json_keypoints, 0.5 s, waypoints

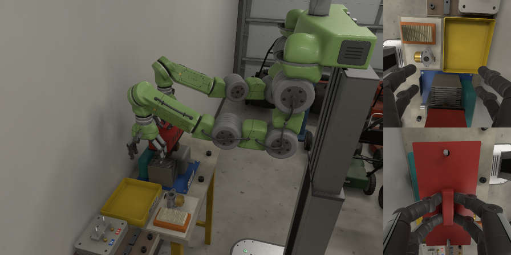R 552 7 1127, 0 0 -100, -100 2 0, 11, tips 18 -12 146, 18 15 146, -18 15 146, -18 -13 146. L 552 218 1108, -1 0 -100, 100 1 -1, 94, tips 18 55 147, 18 -55 147, -18 -55 147, -18 56 147. Base. Camera 156 1040 1771, 23 -83 -51, -96 -27 0
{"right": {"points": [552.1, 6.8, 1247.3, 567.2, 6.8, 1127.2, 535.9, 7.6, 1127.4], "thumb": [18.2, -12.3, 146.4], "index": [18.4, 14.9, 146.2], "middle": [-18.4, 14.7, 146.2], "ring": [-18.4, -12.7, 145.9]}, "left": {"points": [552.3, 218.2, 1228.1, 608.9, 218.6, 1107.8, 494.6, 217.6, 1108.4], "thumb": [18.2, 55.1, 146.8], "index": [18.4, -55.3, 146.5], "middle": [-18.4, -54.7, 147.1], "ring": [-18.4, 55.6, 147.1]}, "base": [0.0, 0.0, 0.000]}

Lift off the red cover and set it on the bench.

{"right": {"points": [552.1, 6.7, 1277.3, 561.7, 6.9, 1157.3, 541.4, 7.4, 1157.4], "thumb": [18.2, 15.7, 130.7], "index": [18.4, -23.4, 122.5], "middle": [-18.4, -23.4, 123.2], "ring": [-18.4, 23.1, 122.9]}, "left": {"points": [551.9, 218.8, 1228.4, 608.6, 219.2, 1108.1, 494.1, 218.2, 1108.7], "thumb": [18.3, 55.2, 146.8], "index": [18.4, -55.9, 147.2], "middle": [-18.4, -55.1, 147.1], "ring": [-18.4, 56.0, 147.0]}, "base": [-0.2, 0.3, 0.000]}
